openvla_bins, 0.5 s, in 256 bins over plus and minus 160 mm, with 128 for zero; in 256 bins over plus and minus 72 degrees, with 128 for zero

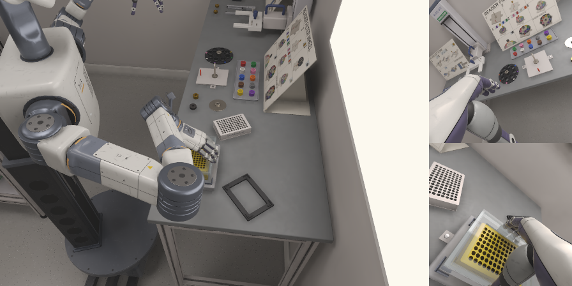R -62 33 1031, 1 65 76, 99 9 -9, 96, tips 14 -15 121, 21 113 119, 4 113 121, -13 113 119, -28 107 100. L -283 -555 1280, 0 66 75, -98 17 -14, 96, tips 15 12 123, 21 -106 124, 4 -106 125, -13 -107 122, -28 -104 102. Base. Camera 869, 0 -66 -75

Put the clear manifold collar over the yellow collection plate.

128 130 130 128 128 128 255 129 113 125 128 139 124 128 133 127 127 134 126 128 128 128 128 128 128 128 128 128 255 128 128 128 128 128 128 128 128 128 128 128 128 128 128 128 128 128 128
